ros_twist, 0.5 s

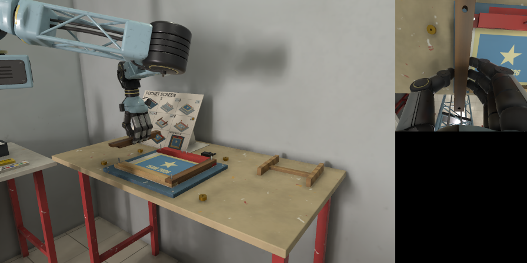R 528 214 114, 1 0 -100, 36 -93 1, 24, tips 0 -24 176, 30 22 178, 0 22 178, -30 22 178. Camera 168 -948 433, 48 84 -25, 86 -50 -2

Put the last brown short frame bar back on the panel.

twist: {linear: {x: 0.015, y: -0.035, z: -0.062}, angular: {x: 0.00, y: 0.00, z: 0.00}}
gripper: {position: 0.009}
thumb: {thumb_x: 0.000, thumb_y: 0.000, thumb_z: 0.000}
index: {index_x: 0.000, index_y: 0.000, index_z: 0.000}
middle: {middle_x: 0.000, middle_y: 0.000, middle_z: 0.000}
ring: {ring_x: 0.000, ring_y: 0.000, ring_z: 0.000}
